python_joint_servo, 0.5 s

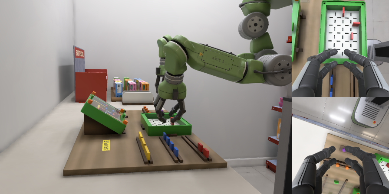R joints 20 -23 96 39 120 148 -10, 460 -335 115, 0 0 -100, -34 94 0, 23, tips 18 -20 147, 18 19 146, -18 19 147, -18 -19 147. L joints -6 -5 76 36 72 -129 58, 537 41 84, 0 -42 -91, -100 1 0, 15, tips 18 16 147, 18 -15 147, -18 -15 147, -18 16 146. Torso joints 743. Base. Camera 749 858 277, -16 -98 -15, -99 16 2
right.servo_j([0.347, -0.401, 1.684, 0.688, 2.090, 2.584, -0.174])
right.gripper.move(0.023)
right.move_thumb(0.018, -0.020, 0.147)
right.move_index(0.018, 0.019, 0.146)
right.move_middle(-0.018, 0.019, 0.147)
right.move_ring(-0.018, -0.019, 0.147)
left.servo_j([-0.107, -0.091, 1.321, 0.631, 1.252, -2.244, 1.018])
left.gripper.move(0.015)
left.move_thumb(0.018, 0.016, 0.147)
left.move_index(0.018, -0.015, 0.147)
left.move_middle(-0.018, -0.015, 0.147)
left.move_ring(-0.018, 0.016, 0.146)
torso.move(0.743)
base.move(0.000, 0.000, 0.000)

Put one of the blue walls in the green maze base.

right.servo_j([0.347, -0.403, 1.685, 0.689, 2.090, 2.585, -0.174])
right.move_index(0.018, 0.020, 0.146)
right.move_middle(-0.018, 0.020, 0.146)
right.move_ring(-0.018, -0.020, 0.146)
left.servo_j([0.022, 0.037, 1.221, 0.555, 1.260, -2.259, 0.890])
left.move_ring(-0.018, 0.015, 0.147)
